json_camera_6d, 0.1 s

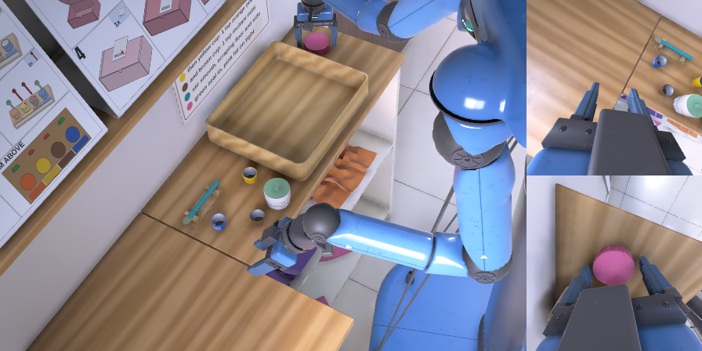R 151 -381 2193, 10 60 79, 99 -2 -11, 88. L -10 177 1678, -56 38 74, 21 -79 57, 54. Base. Camera 1554, -10 -60 -79
{"right": {"position": [0.151, -0.381, 2.193], "rotation": [0.046, -0.797, 0.603, 0.994, -0.024, -0.107], "gripper": 0.088}, "left": {"position": [-0.010, 0.177, 1.678], "rotation": [-0.803, -0.477, -0.357, 0.215, -0.791, 0.573], "gripper": 0.054}, "base": [0.000, 0.000, 0.000]}

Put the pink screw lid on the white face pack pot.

{"right": {"position": [0.151, -0.378, 2.197], "rotation": [0.046, -0.798, 0.601, 0.994, -0.023, -0.106], "gripper": 0.088}, "left": {"position": [-0.010, 0.177, 1.678], "rotation": [-0.803, -0.477, -0.357, 0.215, -0.791, 0.573], "gripper": 0.054}, "base": [0.000, 0.000, 0.000]}
